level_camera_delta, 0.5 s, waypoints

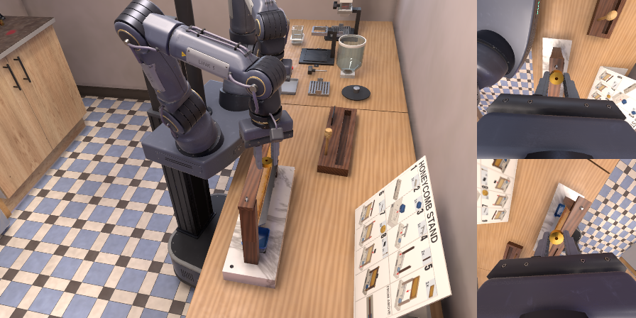R 28 600 665, 0 100 0, -96 0 -28, 27. L 60 620 966, 0 100 0, 97 0 -22, 27. Base. Camera 981, -4 66 75, 100 6 0

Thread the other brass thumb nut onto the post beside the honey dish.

R451517446500498500492 L500500500500500500491 B500500500
